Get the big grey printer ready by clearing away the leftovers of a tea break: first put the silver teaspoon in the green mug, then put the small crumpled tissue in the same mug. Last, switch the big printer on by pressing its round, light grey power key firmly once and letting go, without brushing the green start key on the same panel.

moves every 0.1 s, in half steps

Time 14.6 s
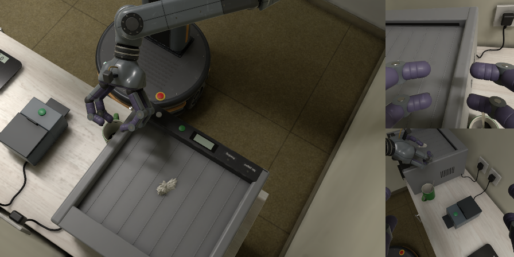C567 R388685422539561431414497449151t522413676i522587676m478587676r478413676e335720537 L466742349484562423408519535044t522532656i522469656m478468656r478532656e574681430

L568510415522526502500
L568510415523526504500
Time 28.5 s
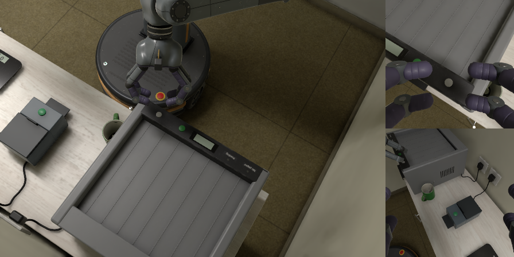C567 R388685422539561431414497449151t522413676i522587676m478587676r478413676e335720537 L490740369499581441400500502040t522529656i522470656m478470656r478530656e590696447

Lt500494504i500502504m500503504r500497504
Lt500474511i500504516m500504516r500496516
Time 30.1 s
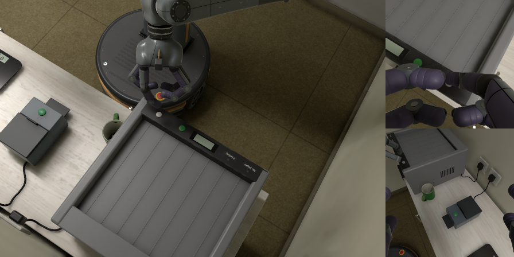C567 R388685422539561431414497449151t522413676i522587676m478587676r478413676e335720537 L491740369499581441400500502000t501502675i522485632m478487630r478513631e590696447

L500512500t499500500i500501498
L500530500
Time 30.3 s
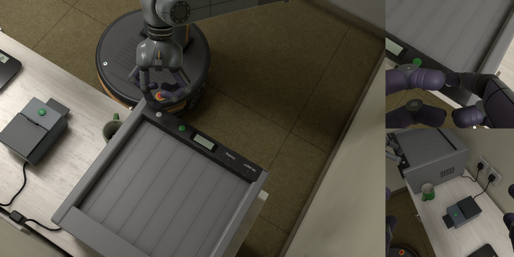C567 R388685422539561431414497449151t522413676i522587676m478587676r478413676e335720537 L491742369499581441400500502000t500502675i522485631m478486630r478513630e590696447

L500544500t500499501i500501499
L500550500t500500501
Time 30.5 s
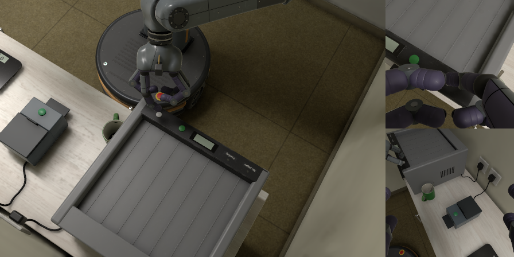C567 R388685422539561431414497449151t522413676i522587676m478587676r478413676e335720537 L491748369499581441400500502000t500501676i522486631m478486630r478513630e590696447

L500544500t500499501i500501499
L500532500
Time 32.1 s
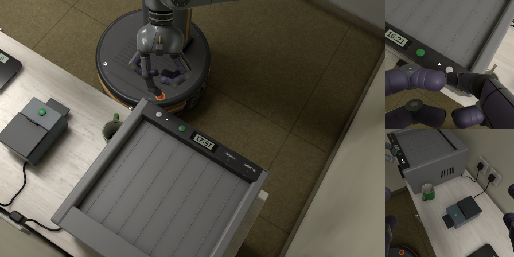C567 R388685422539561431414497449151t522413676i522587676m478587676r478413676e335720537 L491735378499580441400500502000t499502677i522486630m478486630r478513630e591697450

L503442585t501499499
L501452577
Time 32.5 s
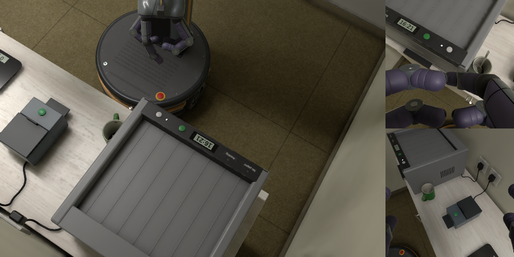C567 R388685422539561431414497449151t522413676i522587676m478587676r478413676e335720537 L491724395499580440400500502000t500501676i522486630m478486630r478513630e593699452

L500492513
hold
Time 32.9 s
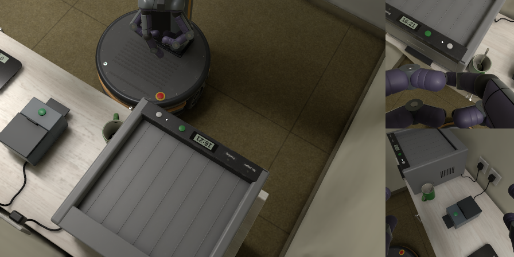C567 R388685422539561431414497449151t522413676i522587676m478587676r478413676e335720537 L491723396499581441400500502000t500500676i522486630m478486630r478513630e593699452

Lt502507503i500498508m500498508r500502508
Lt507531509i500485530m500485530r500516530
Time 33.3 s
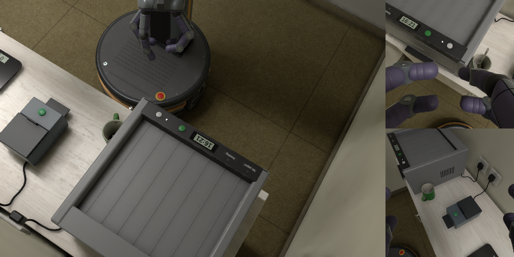C567 R388685422539561431414497449151t522413676i522587676m478587676r478413676e335720537 L491723396499581441400500502045t508533685i522469662m478469662r478531662e593698452

Lt514552492
Lt508529492
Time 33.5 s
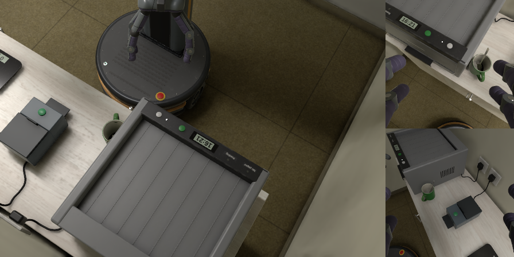C567 R388685422539561431414497449151t522413676i522587676m478587676r478413676e335720537 L491723396499581441400500502133t519577680i522425678m478424678r478575677e593698452

Li500488498m500488498r500512498
Lr500507499
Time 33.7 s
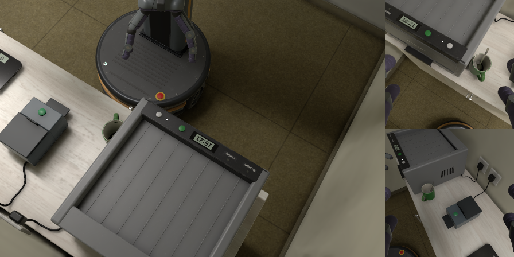C567 R388685422539561431414497449151t522413676i522587676m478587676r478413676e335720537 L491723396499581441400500502150t522587677i522417677m478417677r478583676e593698452

hold
hold
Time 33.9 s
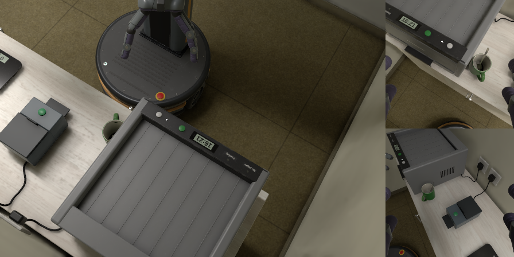C567 R388685422539561431414497449151t522413676i522587676m478587676r478413676e335720537 L491723396499581441400500502151t522588676i522413676m478413676r478587676e593698452

hold
hold
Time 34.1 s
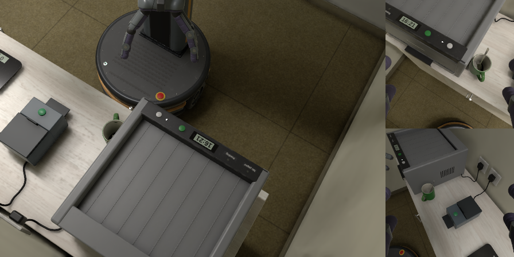C567 R388685422539561431414497449151t522413676i522587676m478587676r478413676e335720537 L491723396499581441400500502151t522588676i522413676m478413676r478587676e593698452

hold
hold
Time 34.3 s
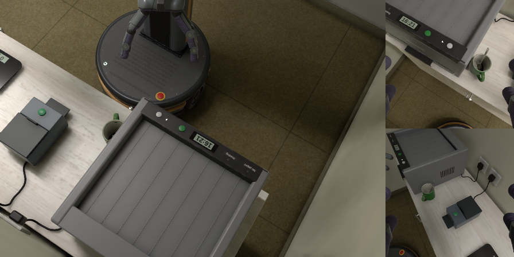C567 R388685422539561431414497449151t522413676i522587676m478587676r478413676e335720537 L491723396499581441400500502151t522588676i522413676m478413676r478587676e593698452

hold
hold
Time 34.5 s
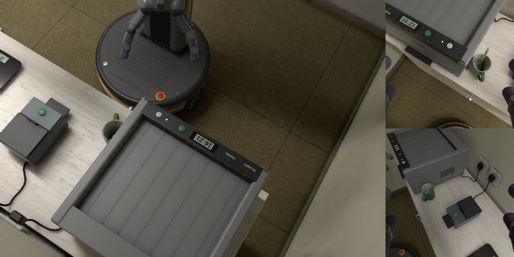C567 R388685422539561431414497449151t522413676i522587676m478587676r478413676e335720537 L491723396499581441400500502151t522588676i522413676m478413676r478587676e593698452

hold
hold
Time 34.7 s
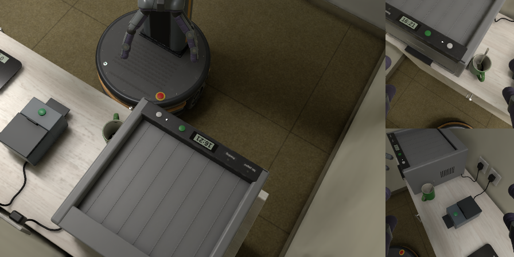C567 R388685422539561431414497449151t522413676i522587676m478587676r478413676e335720537 L491723396499581441400500502151t522588676i522413676m478413676r478587676e593698452

done
